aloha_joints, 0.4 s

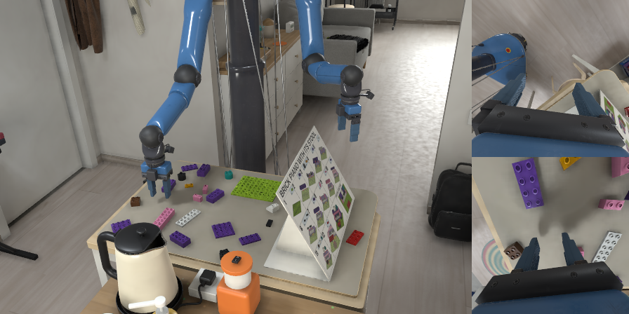R joints 35 26 53 0 -79 -3, 486 -504 53, 0 0 -100, 53 85 0, 46. L joints 0 8 98 0 -106 -93, 482 216 156, 0 0 -100, 100 -5 1, 94. Torso joints 818. Base. Camera 1867 -563 938, -85 21 -49, 27 96 -6
[0.004, 0.133, 1.715, 0.005, -1.844, -1.620, 1.00, 0.618, 0.452, 0.932, 0.002, -1.380, -0.060, 0.49, 0.818, 0.000, 0.000, 0.000]

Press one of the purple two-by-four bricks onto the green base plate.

[0.005, 0.131, 1.720, 0.005, -1.845, -1.621, 1.00, 0.638, 0.302, 1.178, 0.003, -1.475, -0.080, 0.49, 0.818, 0.000, 0.000, 0.000]
